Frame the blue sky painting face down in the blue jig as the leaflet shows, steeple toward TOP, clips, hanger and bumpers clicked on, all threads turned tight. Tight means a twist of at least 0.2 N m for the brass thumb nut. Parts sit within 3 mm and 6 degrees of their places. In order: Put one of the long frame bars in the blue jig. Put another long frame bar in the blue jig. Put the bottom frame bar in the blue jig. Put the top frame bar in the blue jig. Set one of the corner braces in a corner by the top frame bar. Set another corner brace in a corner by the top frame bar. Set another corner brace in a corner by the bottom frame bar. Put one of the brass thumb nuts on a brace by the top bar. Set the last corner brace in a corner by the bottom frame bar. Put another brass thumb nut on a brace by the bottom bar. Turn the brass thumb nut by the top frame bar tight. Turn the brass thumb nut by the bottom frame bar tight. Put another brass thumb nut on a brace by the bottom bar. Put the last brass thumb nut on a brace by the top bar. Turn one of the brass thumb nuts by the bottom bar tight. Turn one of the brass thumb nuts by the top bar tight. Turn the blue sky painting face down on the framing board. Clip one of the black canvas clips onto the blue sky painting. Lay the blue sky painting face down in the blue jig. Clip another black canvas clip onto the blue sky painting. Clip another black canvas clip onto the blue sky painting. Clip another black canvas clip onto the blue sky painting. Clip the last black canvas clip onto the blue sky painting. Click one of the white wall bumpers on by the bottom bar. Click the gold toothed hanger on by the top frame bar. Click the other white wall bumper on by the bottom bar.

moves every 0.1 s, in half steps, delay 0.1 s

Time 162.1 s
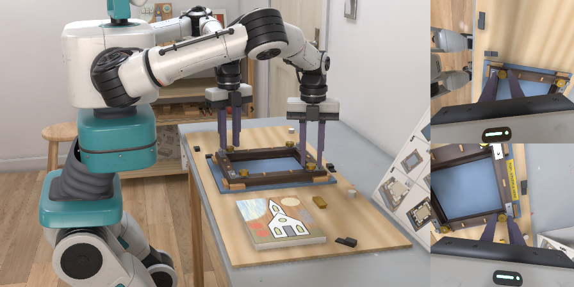C520 R562634565501600500598499481029e525540506 L509633603500600500589500545030e488552674

R500500500500472500500 L499502501500472500500
R500502500500444500500 L499502501500444500500
R500502500500418500500 L500502500500418500500
R500500500500400500500 L500502500500400500500
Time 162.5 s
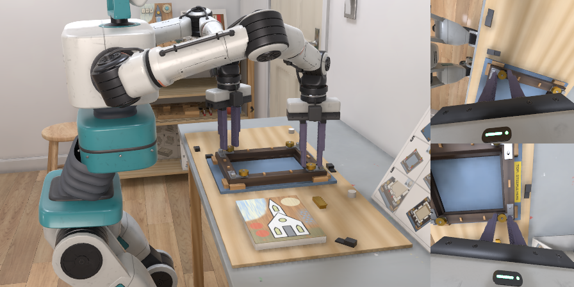C520 R562634565500600500600500502029e525541505 L509634603500600500577500564030e488552674

R500500500500392500500 L500500500500392500500e500490497
R500500500500390500500 L499500499500390500500
R500500500500390500500 L501500499500390500500
R500500500500390500500 L500500500500390500500
